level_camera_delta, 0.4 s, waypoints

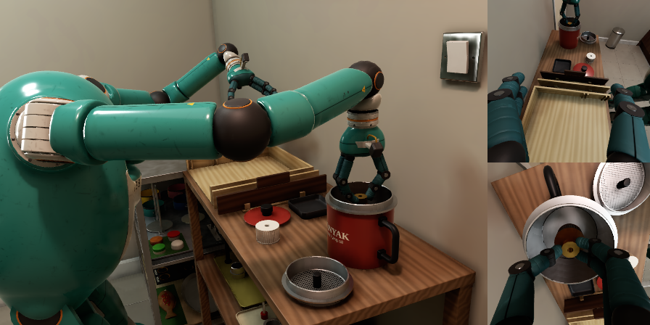R 219 342 784, 0 100 0, -99 0 -14, 18, tips 0 -17 145, 12 18 146, -12 17 146. L 16 206 1242, 32 56 -76, -92 -2 -40, 126, tips 0 75 145, 12 -74 147, -12 -74 147. Camera 479, -2 31 95, 100 7 0

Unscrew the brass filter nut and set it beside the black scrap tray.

R498477503500499500485t500516493i500487496m500487495 L500500500500500500500
